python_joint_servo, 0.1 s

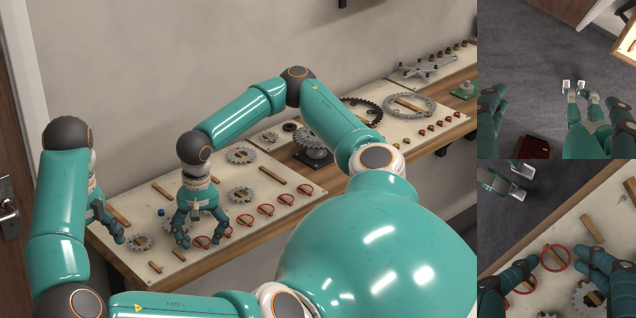R joints 116 66 -80 118 97 -83 46, 450 -133 862, 1 1 -100, 85 52 1, 46, tips 0 -32 145, 12 31 146, -12 31 146. L joints 159 88 -94 110 -53 105 -33, 399 252 1105, 0 0 -100, 0 -100 0, 126, tips 0 75 145, 12 -74 147, -12 -74 147. Torso joints 371. Base. Camera -331 964 1913, 44 -72 -53, -87 -50 -5
right.servo_j([2.022, 1.155, -1.391, 2.052, 1.698, -1.454, 0.796])
right.gripper.move(0.046)
right.move_thumb(0.000, -0.032, 0.145)
right.move_index(0.012, 0.031, 0.146)
right.move_middle(-0.012, 0.031, 0.146)
left.servo_j([2.773, 1.536, -1.647, 1.921, -0.931, 1.836, -0.577])
left.gripper.move(0.126)
left.move_thumb(0.000, 0.075, 0.145)
left.move_index(0.012, -0.074, 0.147)
left.move_middle(-0.012, -0.074, 0.147)
torso.move(0.371)
base.move(0.000, 0.000, 0.000)

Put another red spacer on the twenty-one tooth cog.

right.servo_j([2.021, 1.156, -1.391, 2.054, 1.695, -1.451, 0.797])
right.gripper.move(0.037)
right.move_thumb(0.000, -0.028, 0.145)
right.move_index(0.012, 0.026, 0.146)
right.move_middle(-0.012, 0.027, 0.146)
